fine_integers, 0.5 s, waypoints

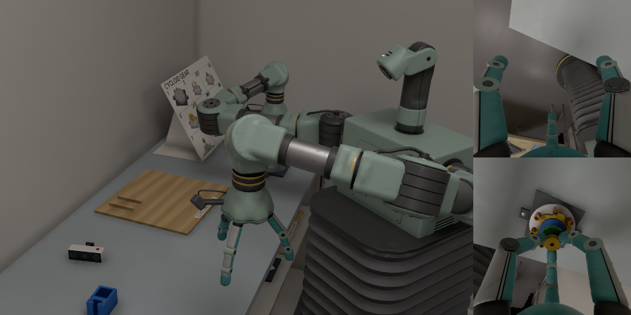R -23 -577 92, 0 0 -100, -87 -49 0, 26, tips 0 -20 147, 18 11 147, -18 10 147. L 540 74 231, 0 0 -100, 0 -100 0, 142, tips 0 82 147, 71 -41 147, -71 -41 147. Base. Camera 1057 786 842, -51 -75 -42, -83 55 3
-2306,-57717,9177,-27121,15788,51,2560,0,-2037,14682,1846,1057,14658,-1824,988,14680,54007,7356,23061,-31401,-10,32,14210,0,8200,14657,7109,-4104,14653,-7109,-4103,14653,0,0,0

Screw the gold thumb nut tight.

-2268,-57674,9189,-31392,-486,-19,3114,0,-2386,14662,2093,1226,14621,-1971,1101,14641,53984,7324,23069,-31400,-6,11,14210,0,8202,14656,7109,-4105,14653,-7109,-4103,14653,-9,-1,1
